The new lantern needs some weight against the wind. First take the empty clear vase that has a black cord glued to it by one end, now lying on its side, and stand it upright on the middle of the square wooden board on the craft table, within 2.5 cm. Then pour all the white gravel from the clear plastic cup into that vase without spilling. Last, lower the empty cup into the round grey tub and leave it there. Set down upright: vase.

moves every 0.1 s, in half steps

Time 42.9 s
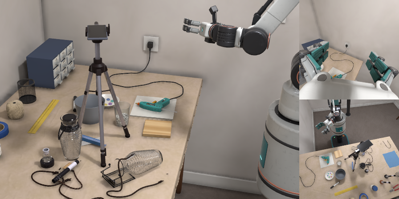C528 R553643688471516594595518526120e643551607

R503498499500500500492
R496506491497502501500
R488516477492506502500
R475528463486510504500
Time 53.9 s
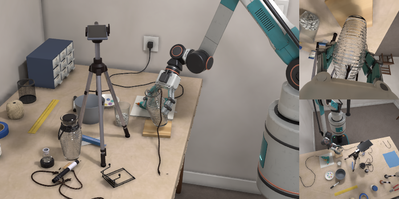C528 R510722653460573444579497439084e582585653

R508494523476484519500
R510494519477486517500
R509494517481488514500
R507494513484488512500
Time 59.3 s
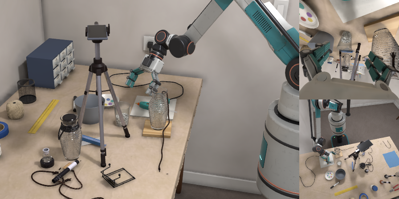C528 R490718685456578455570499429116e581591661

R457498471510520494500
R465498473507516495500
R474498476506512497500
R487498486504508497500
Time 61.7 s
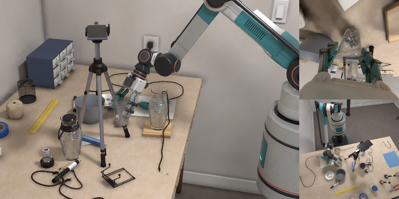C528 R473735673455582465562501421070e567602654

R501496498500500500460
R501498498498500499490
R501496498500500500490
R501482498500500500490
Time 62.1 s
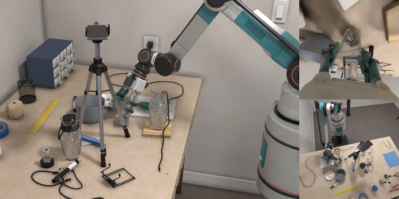C528 R473735673455582465562501421070e567601654

R501466498
R503452499
R503444499
R503448499
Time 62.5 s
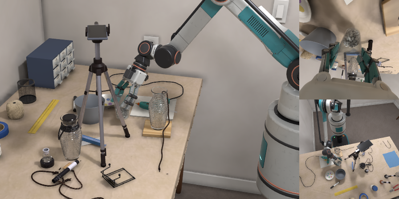C528 R473725673455582465562500421070e571595652

R501458498
R501474498
hold
hold
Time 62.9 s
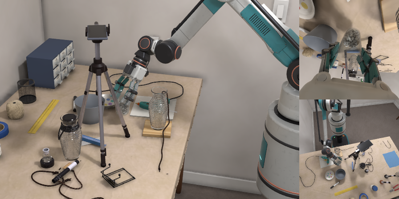C528 R473721672455582465562500421070e573592650

hold
hold
hold
R502496501
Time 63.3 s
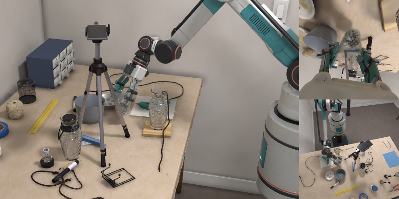C528 R473721673455582465562500421070e573592650

hold
R503496499
hold
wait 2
R511490501505496498500
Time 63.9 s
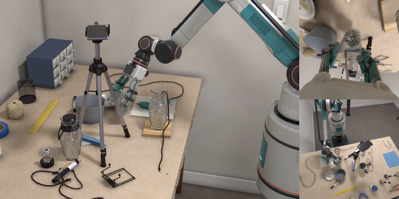C528 R473721673455582465562500421070e573592650

R521482503511492497500
R532474504516488493500
R543468506519484490500
R551454510518480487500
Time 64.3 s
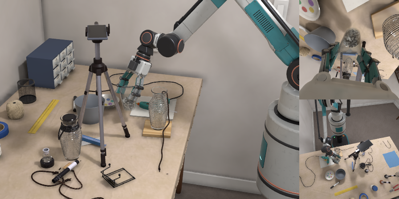C528 R481715674464589471570506429070e577585647

R558442514517478486500
R557432516518476485500
R551428515520476484500
R547438510524478486500
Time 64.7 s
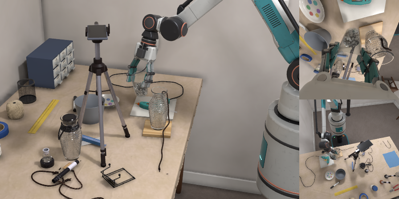C528 R493701678479596480583506444070e586575642

R548452504525482484500
R550466501526484482500
R549476498526484482500
R549486495527484485500
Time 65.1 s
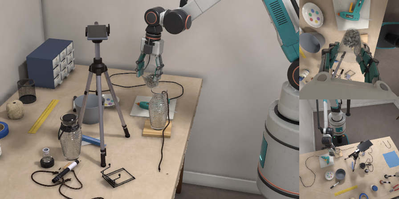C528 R502695678491599495589505455070e593568634

R550492493527486485500
R545496493525488484500
R540496495522488485500
R533498493518490487500
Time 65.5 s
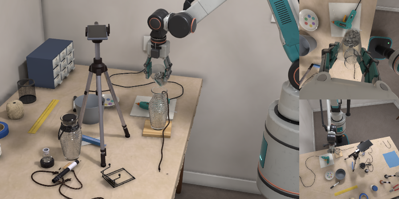C528 R513695677503599515594502466070e596564629

R530498492515492490500
R526498494513492493500
R521496496510494494500
R511496497
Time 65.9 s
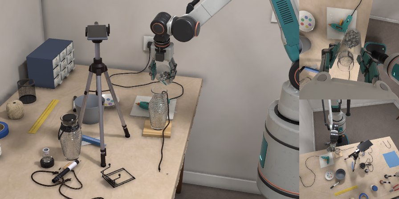C528 R517695676507597523596500471070e598563626

R504496500503500499500
hold
hold
hold
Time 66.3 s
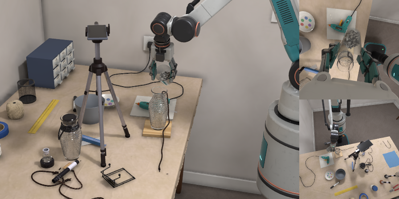C528 R517695676507597524596500471070e598563626

R501498498
hold
hold
hold
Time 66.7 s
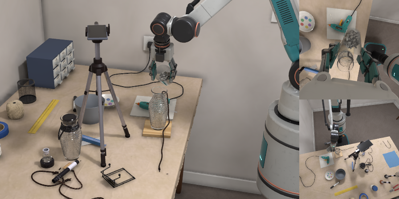C528 R517695676507597524596500471069e597563626

hold
hold
hold
hold
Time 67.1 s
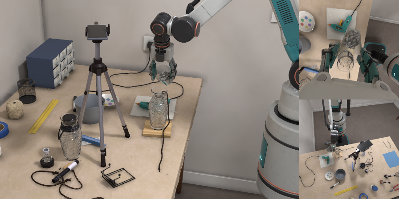C528 R517695676507597524596500471069e597563626

R503496499508500498500
R502498497516500495500
R499498493523500492500
R498498492525498491500
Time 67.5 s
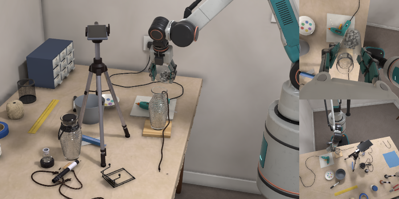C528 R517695675510594534596500471070e595564624

R497500489530498492500
R499502486534500489500
R497502485534500489500
R496500486534500489500
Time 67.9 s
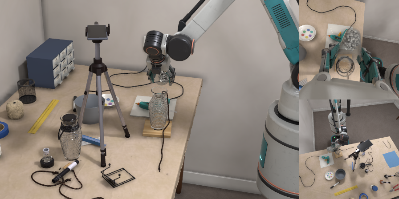C528 R516696672518580558596500472070e588568619

R498500487532500488500
R498500487531500490500
R499498490527500492500
R500498491524500493500
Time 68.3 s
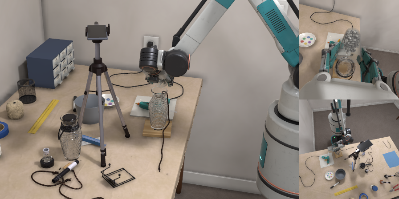C528 R515697669523564574596499472070e578574615

R501496494522500494500
R500494496520500493500
R500494496517502494500
R502496497514502496500
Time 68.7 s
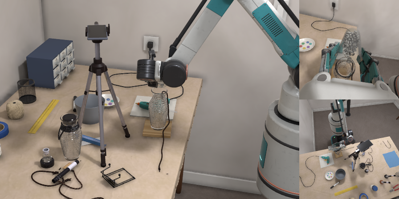C528 R515696668526551582596499471070e572579612

R501496498514500496500
R501496498511500497500
R501496498509500496500
R503496499508500498500
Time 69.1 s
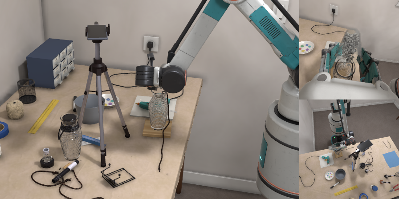C528 R515696668527544586596498471070e569582610

R500496500508500498500
R500496500508500498500
R503498499508500498500
R503498499505500498500
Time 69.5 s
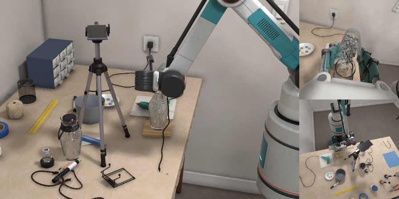C528 R515696667527539588596499471070e566585609

R503496499505500498500
R501496498505500498500
R501496498507500499500
R502496501508500498500
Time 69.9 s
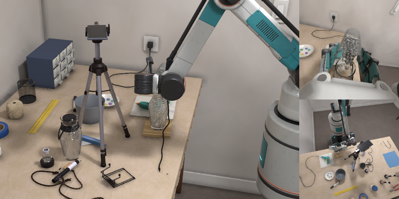C528 R515696667528534590596499471070e565586609

R502496501506500497500
R501498498505500498500
R501498498505500498500
R502496501507500499500
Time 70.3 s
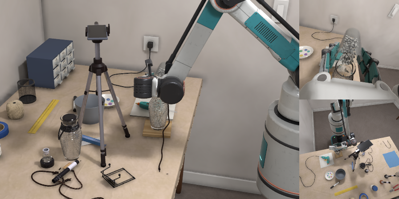C528 R514696666528529591596499471070e563589608

R502496501507500499500
R503498499506500497500
R503498499506500497500
R501496498505500498500
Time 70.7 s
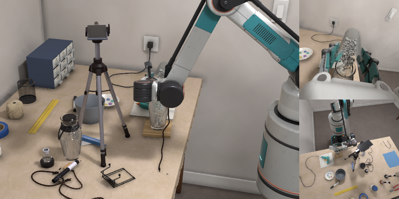C528 R514696666528524593596498471070e561591607

R501496498505500498500
R502498501505500498500
R502498501507500499500
R503496499507500499500
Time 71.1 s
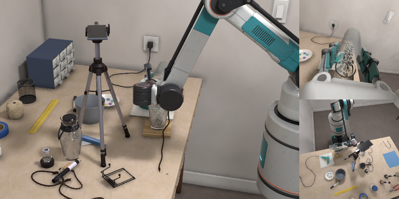C528 R514695666529520594596499471069e559593607

R501496498505500498500
R500498500506500497500
R502498501506500497500
R503498499505500498500
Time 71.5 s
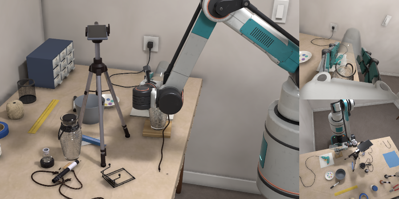C528 R514695665529515595596498471069e557596606

R503498499507500499500
R501498498508500498500
R501498498508502498500
R503498499508502498500
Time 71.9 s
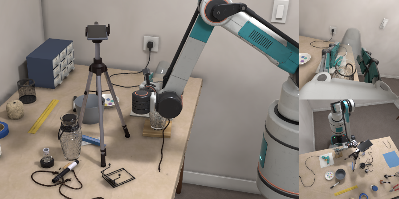C528 R514695664530508595595499470069e555599606

hold
hold
hold
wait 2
R502498505
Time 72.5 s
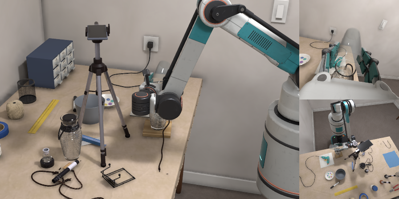C528 R514695665530507595595498470069e554600605

hold
hold
hold
R497482505498500503500
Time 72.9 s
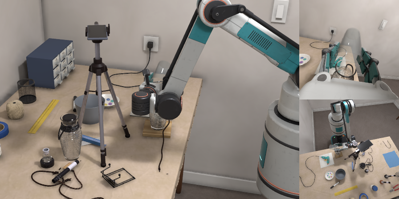C528 R514696665530507595595498470069e554600606

R492468510498500508500
R487472516495500513500
R480486519492500518500
R474494522492500523500
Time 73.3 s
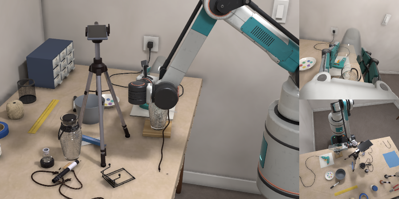C528 R509691668529515594595508469069e558594608

R470498525490500526500
R468500528488502530500
R468502528486504533500
R469506526486504533500
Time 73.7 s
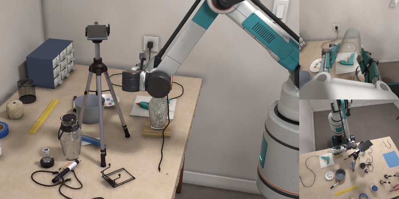C528 R503691673527528592591525466069e561591611

R468506524486504533500
R470508520484504532500
R471508518483504534500
R472508514483506534500
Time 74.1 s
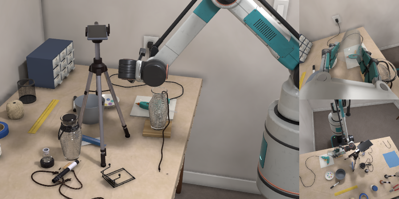C528 R495694678520547586579545457069e564587615

R474510510482506531500
R470510508482506531500
R469510506481506533500
R470512504481508530500
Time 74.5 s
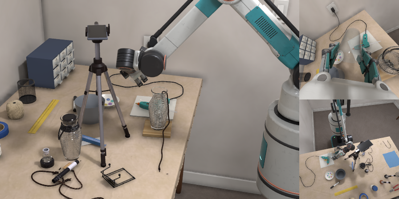C528 R488697680512562578563555446069e567584618

R469512503481508530500
R464510503481508530500
R464510503481510530500
R461508504481512530500
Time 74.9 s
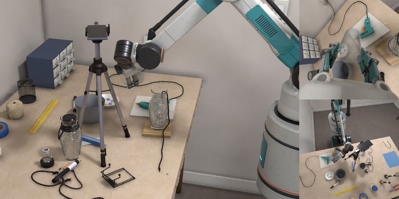C528 R479700680502574567545559433069e569583621

R459508504480512528500
R459508504480512528500
R458508506480514528500
R456508505480514528500
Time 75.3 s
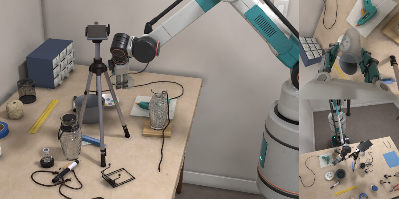C528 R469703681492583555525555420069e568584624

R454508504478514527500
R455506507478514527500
R456506505478512527500
R456504505480512528500
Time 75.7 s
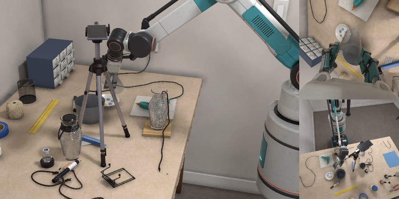C528 R458705683480588542505544410069e567587628

R458506506480512528500
R459506504478512527500
R459504504477512529500
R459504504477512529500
